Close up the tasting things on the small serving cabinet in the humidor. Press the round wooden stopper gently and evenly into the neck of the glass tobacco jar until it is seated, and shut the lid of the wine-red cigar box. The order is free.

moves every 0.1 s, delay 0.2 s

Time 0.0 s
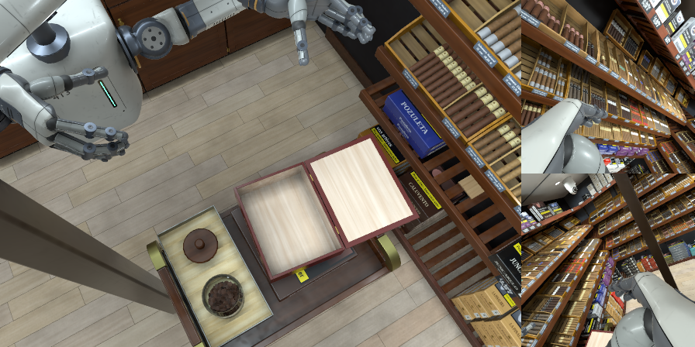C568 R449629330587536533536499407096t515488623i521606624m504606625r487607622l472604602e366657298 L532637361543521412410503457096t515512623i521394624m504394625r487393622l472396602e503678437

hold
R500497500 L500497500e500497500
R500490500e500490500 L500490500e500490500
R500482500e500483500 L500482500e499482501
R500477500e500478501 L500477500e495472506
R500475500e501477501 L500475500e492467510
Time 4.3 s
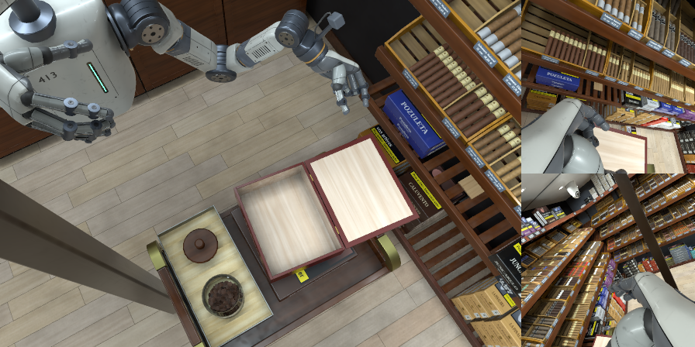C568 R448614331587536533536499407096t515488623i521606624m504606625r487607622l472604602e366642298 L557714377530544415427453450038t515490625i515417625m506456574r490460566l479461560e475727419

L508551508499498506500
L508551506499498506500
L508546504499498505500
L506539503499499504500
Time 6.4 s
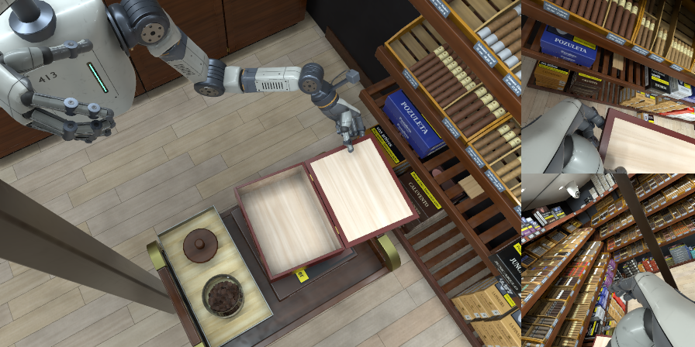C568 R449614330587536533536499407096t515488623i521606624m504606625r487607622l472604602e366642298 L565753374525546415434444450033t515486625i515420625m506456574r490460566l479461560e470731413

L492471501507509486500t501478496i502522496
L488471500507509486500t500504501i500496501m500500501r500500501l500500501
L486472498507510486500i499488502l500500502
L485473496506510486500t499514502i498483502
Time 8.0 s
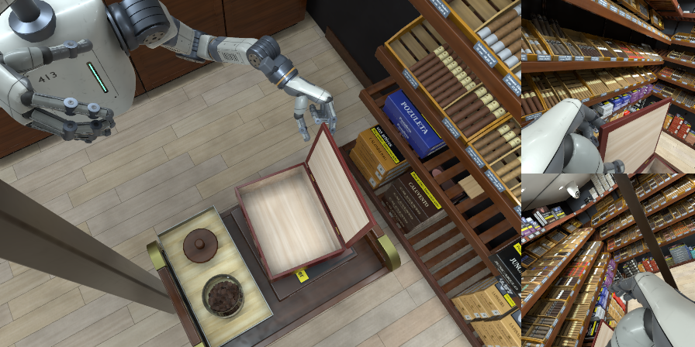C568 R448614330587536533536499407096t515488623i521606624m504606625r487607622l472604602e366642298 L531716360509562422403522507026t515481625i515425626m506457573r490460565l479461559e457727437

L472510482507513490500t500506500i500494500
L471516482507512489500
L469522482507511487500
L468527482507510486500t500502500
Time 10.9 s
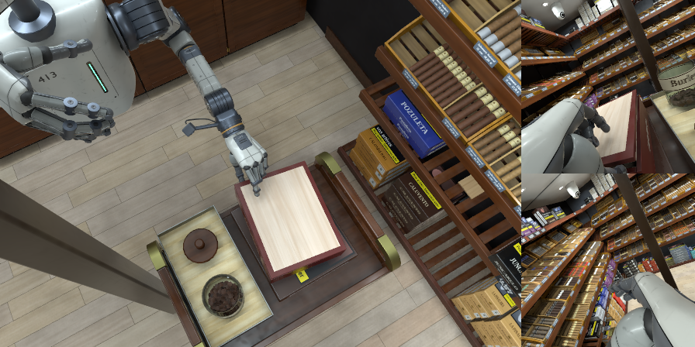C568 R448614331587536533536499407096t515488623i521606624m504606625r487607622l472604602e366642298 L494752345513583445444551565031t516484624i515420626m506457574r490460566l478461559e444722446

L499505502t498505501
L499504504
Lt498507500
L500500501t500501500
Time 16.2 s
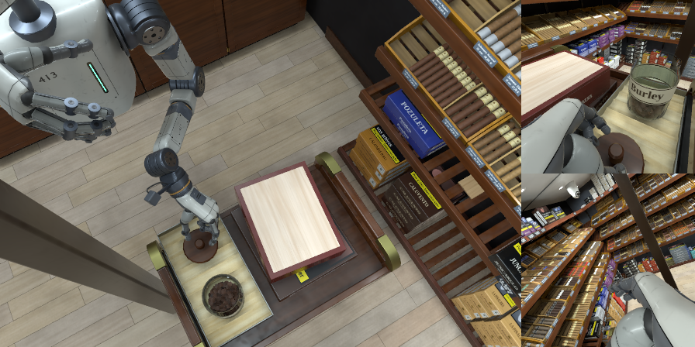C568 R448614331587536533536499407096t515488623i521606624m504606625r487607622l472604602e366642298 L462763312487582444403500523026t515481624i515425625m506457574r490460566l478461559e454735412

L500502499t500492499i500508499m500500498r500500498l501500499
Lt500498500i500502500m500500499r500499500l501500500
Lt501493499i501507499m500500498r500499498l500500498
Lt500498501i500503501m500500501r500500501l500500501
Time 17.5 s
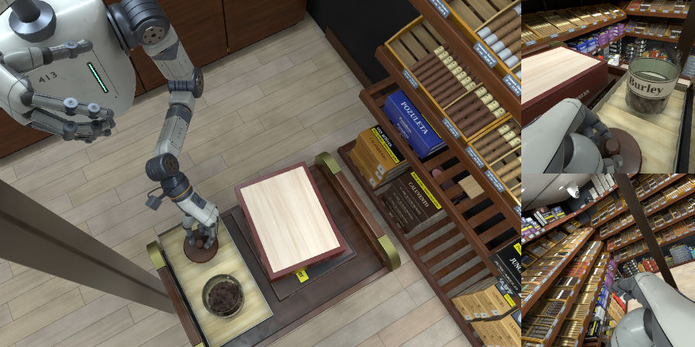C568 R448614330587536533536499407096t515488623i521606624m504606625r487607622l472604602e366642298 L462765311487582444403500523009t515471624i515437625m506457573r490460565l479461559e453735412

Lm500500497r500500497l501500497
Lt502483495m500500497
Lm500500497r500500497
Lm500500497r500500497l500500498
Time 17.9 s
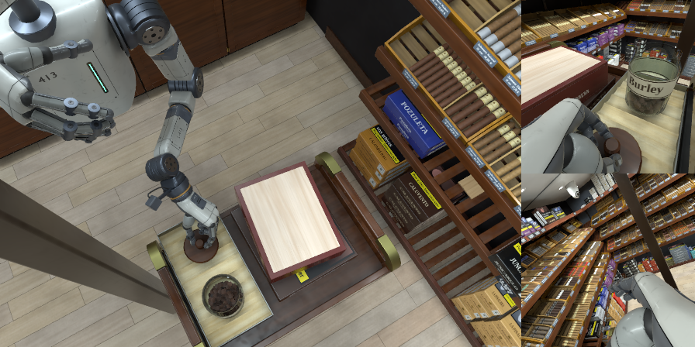C568 R448614330587536533536499407096t515488623i521606624m504606625r487607622l472604602e366642298 L462765311487582444403500523009t515470624i516437625m507456569r491460561l480461555e453735412

L500498500
L500487500m500500497r499499498l500499498
L500473499
L502461496e511499485
L503455494500499500500m500499498r500499498l500499499e518498476
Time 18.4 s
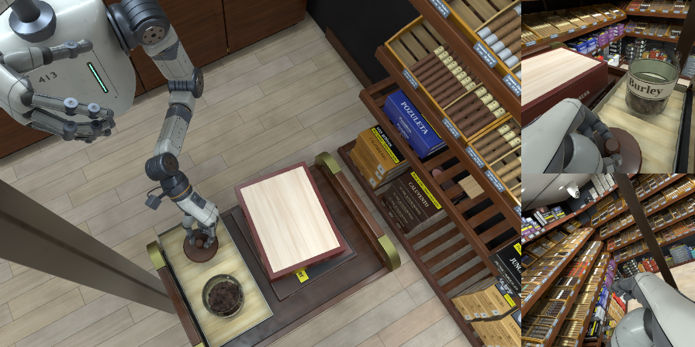C568 R449614330587536533536499407096t515488623i521606624m504606625r487607622l472604602e366642298 L462761311487582444403500523009t515470624i516437625m507456565r490460558l479460553e453736411

L504452493e515497470
L505453491501498500500e517494465
L507455485500498500500e516491459
L511460478500498500500r500498499l500499499e510489457
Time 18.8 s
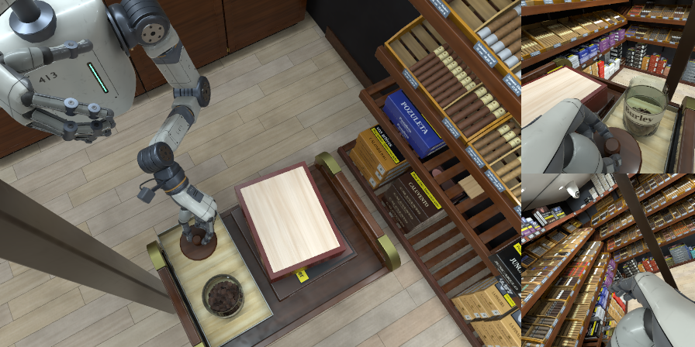C568 R449614330587536533536499407096t515488623i521606624m504606625r487607622l472604602e366642298 L464742309488582444402500521009t515470624i516437625m507455563r490459556l479459552e460734398

L516474469e507487460
L520485461500498500500e517481463
L521495458e527476468
L522499460499498500500e530474474
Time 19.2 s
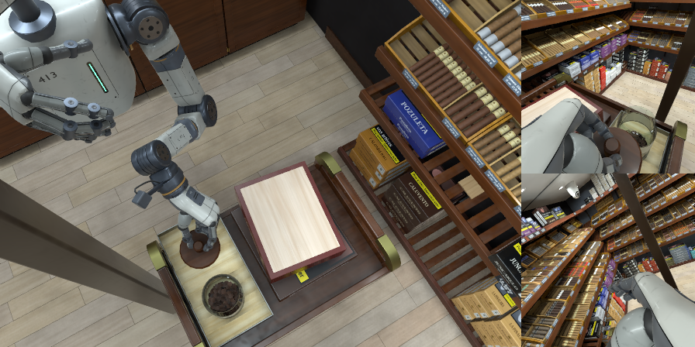C568 R448614331587536533536499407096t515488623i521606624m504606625r487607622l472604602e366642298 L469727297489582444402500519009t515470624i516437625m507455563r490457556l478458551e466728380

L519502466499498500500e524476480
L515504474e514482485
L509509485500499500500e505492494
L504512494
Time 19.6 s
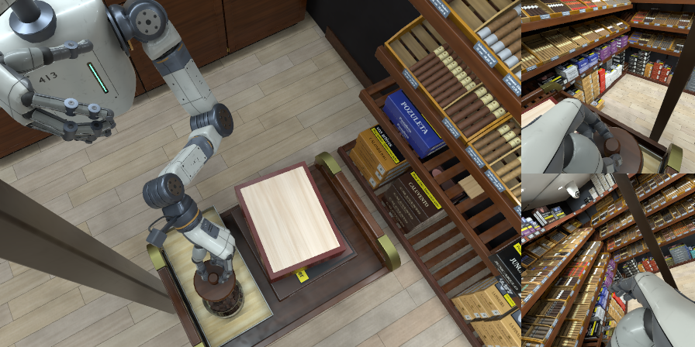C568 R449614330587536533536499407096t515488623i521606624m504606625r487607622l472604602e366642298 L477727281491582444401500516009t515470624i516437625m507455563r490457556l478458551e475718370

L501509498
hold
hold
hold
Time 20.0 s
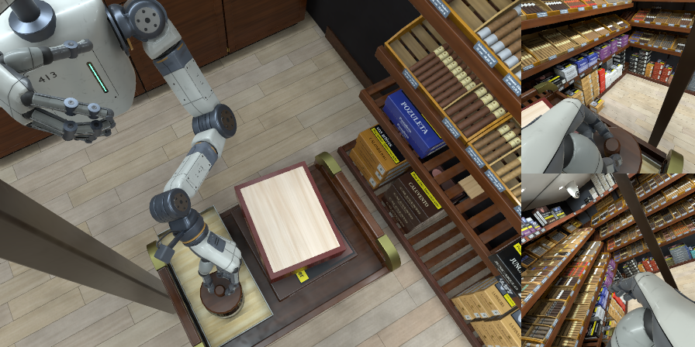C568 R449614331587536533536499407096t515488623i521606624m504606625r487607622l472604602e366642298 L479730278491582444401500516009t515470624i516437625m507455563r490457556l478458551e475718370

L500501500500500501500
L500503500500500504500
L500503499501500505500
L501503499501500504500
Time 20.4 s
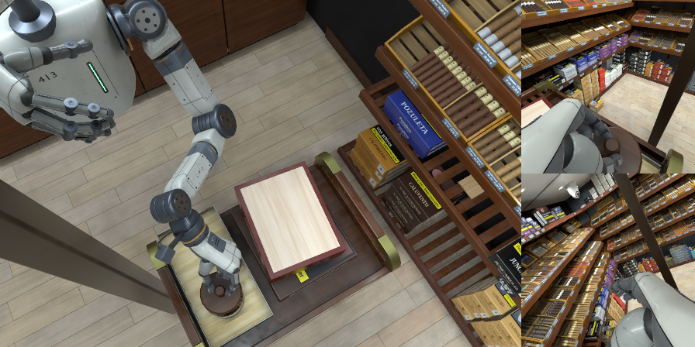C568 R448614330587536533536499407096t515488623i521606624m504606625r487607622l472604602e366642298 L478731278489582444401497516009t515470624i516437625m507455563r490457555l478458551e475718371

L502502500500500503500
L501502500500500501500
L501502500
L502501500t503483495
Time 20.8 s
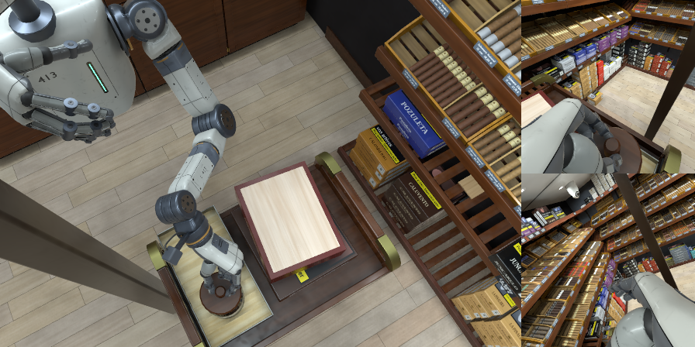C568 R448614330587536533536499407096t515488623i521606624m504606625r487607622l472604602e366642298 L479732278485582444402493516009t515470624i516437625m507455563r490457555l478458551e475718371

L502501500500500499500
L500502500500500498500
L498503500499500496500
L497504501499500495500
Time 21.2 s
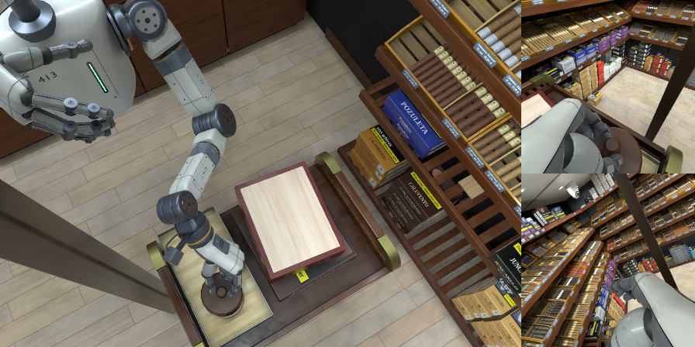C568 R448614330587536533536499407096t515488623i521606624m504606625r487607622l472604602e366642298 L479733278486582444401494516009t516470624i516437625m507455563r490457555l478458551e475718371

L497504501499500496500
L499504500
L500505500
L500505500
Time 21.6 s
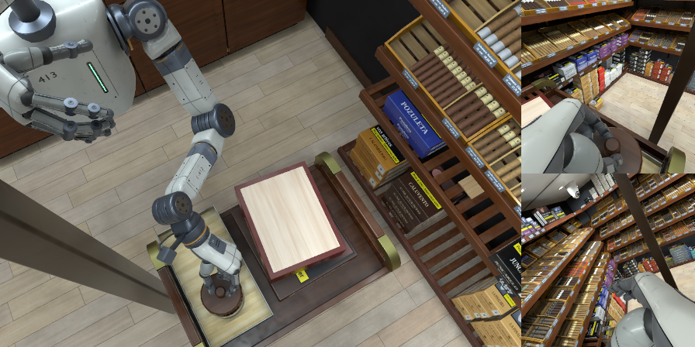C568 R448614330587536533536499407096t515488623i521606624m504606625r487607622l472604602e366642298 L479735278491582443401500516009t516470624i516437625m507455563r490457555l478458551e474719372

L499505500501500500500
L500500500501500500500
hold
hold
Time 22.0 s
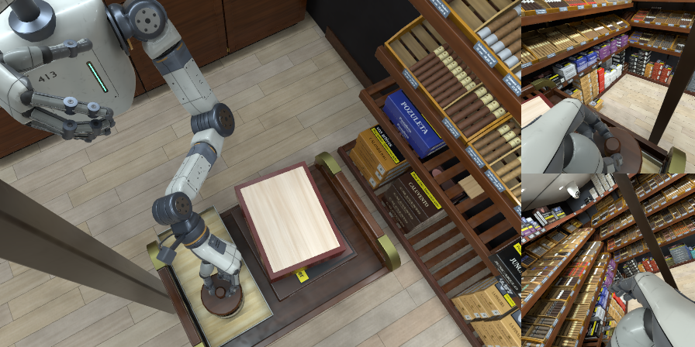C568 R448614331587536533536499407096t515488623i521606624m504606625r487607622l472604602e366642298 L479735278491582443401500516009t516470624i516437625m507455563r490457555l478458551e474719372

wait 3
L500502500
L500504500
L500506501
L500508501
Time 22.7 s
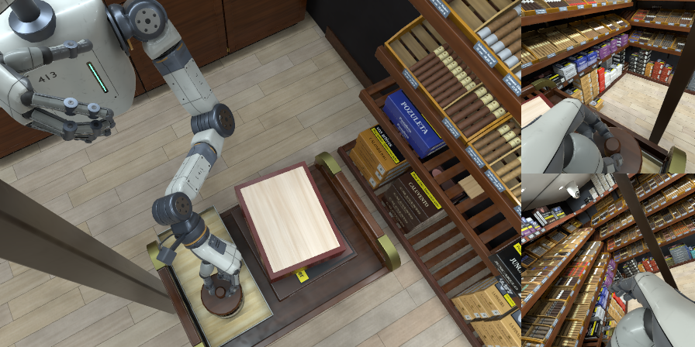C568 R448614331587536533536499407096t515488623i521606624m504606625r487607622l472604602e366642298 L479735278491582443401500516009t516470624i516437625m507455563r490457556l478458551e474719372

L500508500
L500508500
hold
Lt499483495
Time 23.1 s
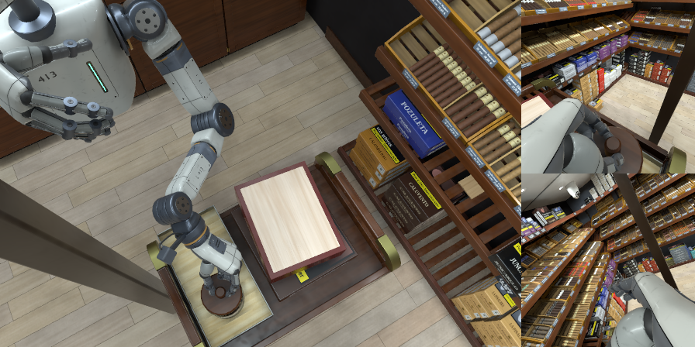C568 R448614331587536533536499407096t515488623i521606624m504606625r487607622l472604602e366642298 L479736278491581443401500516009t518470624i516437625m507455563r490457555l478458551e474720373

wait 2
L499503500t499491498i501508498
L499499500t501500500i500501500
L500498500500500500500t500502500i500498500
L500497500t500501500i500500499
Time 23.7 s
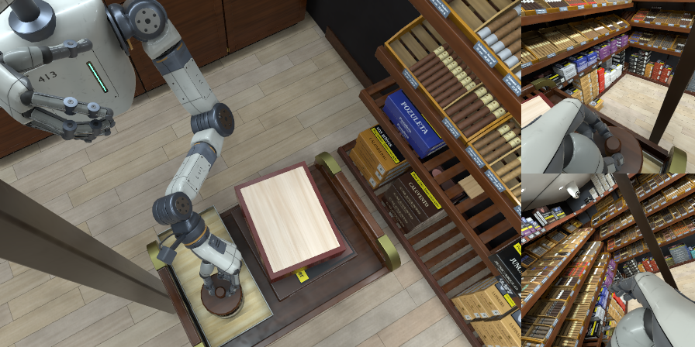C568 R448614331587536533536499407096t515488623i521606624m504606625r487607622l472604602e366642298 L479735278491582443401500516010t518471624i516437625m507455563r490457555l478458551e474720372

L500487502t500502500i500498500
L500475505t500503500i500496500
L497468514497500499500t499517499i500481500m500501505r500502504l500502504
L493466525493500498500t498527500i499472500m500500506r500501503l500501503e509502512
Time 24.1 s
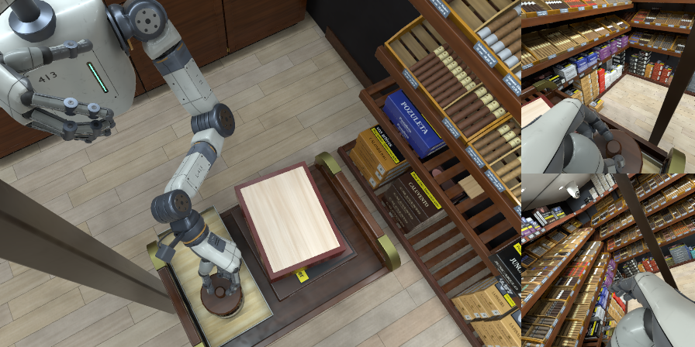C568 R448614330587536533536499407096t515488623i521606624m504606625r487607622l472604602e366642298 L479730279491582443401500516014t518474625i516434625m507455563r490457556l478458551e475719371

L489470533491500498500t498535499i500469500m500500506r500502507l501502506e509506521
L488477535490500497500i500479499m500500506r500501504l500501503e506509524
L490482533491500497500i500487498m500501505l500500502e504509524
L491484528492500498500i500494498r500500502l500500502e503506520
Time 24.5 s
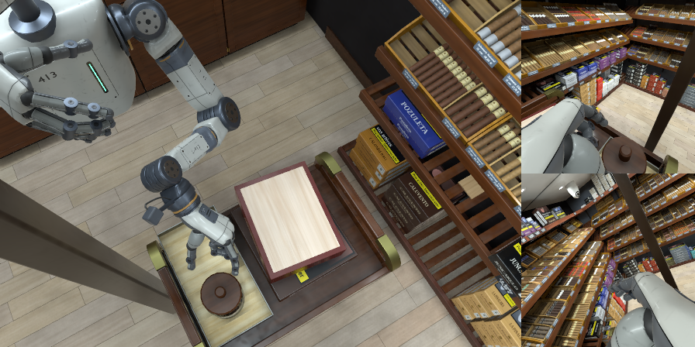C568 R448614331587536533536499407096t515488623i521606624m504606625r487607622l472604602e366642298 L475716292494574433401506515065t515508624i515400625m507456570r490459562l479461556e478721379

L493487521494500499500m500500502e503504515
L494492515495500499500r500500502
L497497508r500500502l500500502
hold
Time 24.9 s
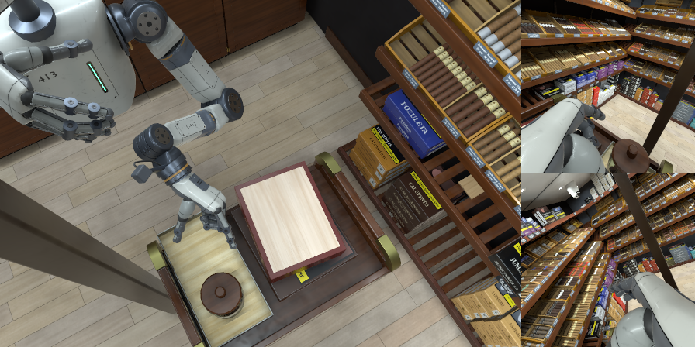C568 R448614331587536533536499407096t515488623i521606624m504606625r487607622l472604602e366642298 L472710301496567426402510514071t515512623i515395624m507456574r490459564l478461558e479723386

L500500500r500500502
Ll501500501
hold
hold
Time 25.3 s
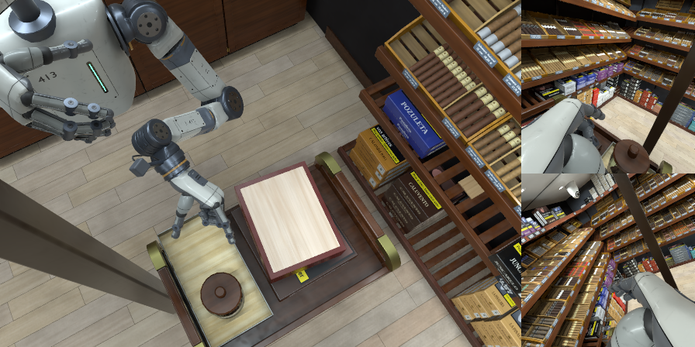C568 R448614330587536533536499407096t515488623i521606624m504606625r487607622l472604602e366642298 L472710302496566425402510514072t515512623i515395623m507456574r490460566l478461559e479723386

hold
hold
hold
hold
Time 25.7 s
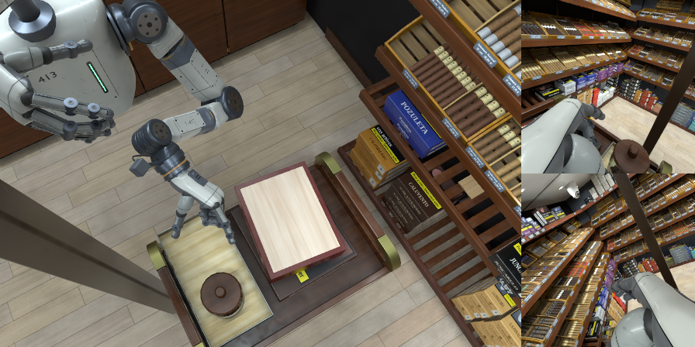C568 R448614330587536533536499407096t515488623i521606624m504606625r487607622l472604602e366642298 L472710302496566425402510514072t515512623i515395623m507456574r490459566l479461560e479723386

hold
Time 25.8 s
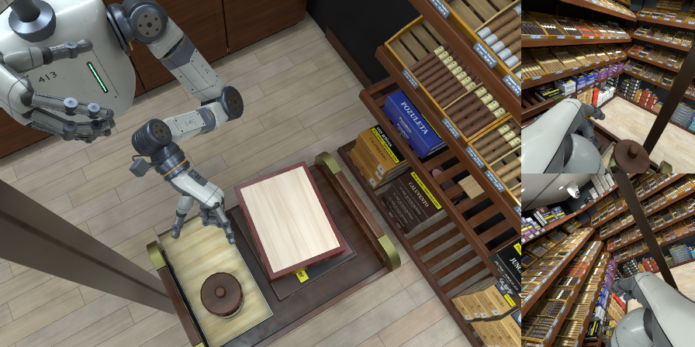C568 R448614331587536533536499407096t515488623i521606624m504606625r487607622l472604602e366642298 L472710302496566425402510514072t515512623i515395623m507456574r490459566l479461560e479723386

hold
hold
hold
hold
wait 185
done
